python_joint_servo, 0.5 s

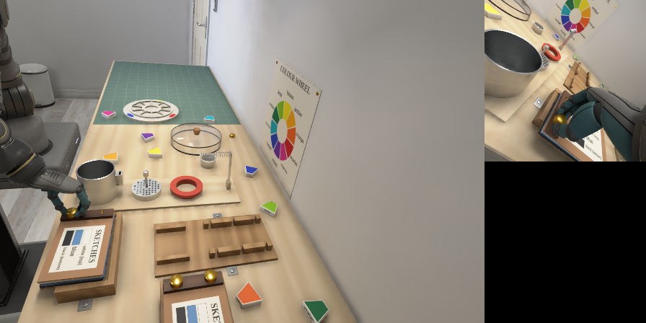R joints 56 15 -20 116 55 50 -104, 258 -347 875, -1 0 -100, 99 -14 -1, 14, tips 12 25 104, 20 51 105, 5 52 105. Torso joints 468. Base. Camera 437 -879 1350, 29 79 -54, 95 -27 13
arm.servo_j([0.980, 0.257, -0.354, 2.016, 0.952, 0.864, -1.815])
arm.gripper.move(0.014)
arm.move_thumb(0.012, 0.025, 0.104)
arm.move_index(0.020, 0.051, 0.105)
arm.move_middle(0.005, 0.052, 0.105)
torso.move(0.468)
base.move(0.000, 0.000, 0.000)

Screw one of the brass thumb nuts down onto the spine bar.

arm.servo_j([0.709, 0.034, -0.417, 2.285, 0.460, 0.209, -0.553])
arm.gripper.move(0.000)
arm.move_thumb(0.014, 0.040, 0.100)
arm.move_index(0.019, 0.045, 0.103)
arm.move_middle(0.005, 0.044, 0.102)
